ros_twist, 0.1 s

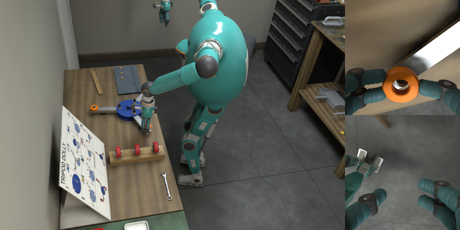R 307 -310 210, 0 0 -100, 47 -88 0, 40, tips 0 -29 145, 12 28 146, -12 28 146. L 270 504 45, 4 0 -100, 0 -100 0, 34, tips 0 26 129, 12 -26 130, -12 -25 130. Base. Camera 46 1694 1187, 6 -75 -66, -99 -13 5

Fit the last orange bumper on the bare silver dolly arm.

right_twist: {linear: {x: 0.000, y: 0.000, z: 0.000}, angular: {x: 0.00, y: 0.00, z: 0.00}}
right_gripper: {position: 0.039}
right_thumb: {thumb_x: 0.000, thumb_y: 0.000, thumb_z: 0.000}
right_index: {index_x: 0.000, index_y: 0.000, index_z: 0.000}
right_middle: {middle_x: 0.000, middle_y: 0.000, middle_z: 0.000}
left_twist: {linear: {x: 0.003, y: 0.003, z: -0.023}, angular: {x: 0.00, y: 0.00, z: 0.00}}
left_gripper: {position: 0.019}
left_thumb: {thumb_x: 0.000, thumb_y: 0.000, thumb_z: 0.000}
left_index: {index_x: 0.000, index_y: 0.000, index_z: 0.000}
left_middle: {middle_x: 0.000, middle_y: 0.000, middle_z: 0.000}
cmd_vel: {linear: {x: 0.000, y: 0.000}, angular: {z: 0.00}}
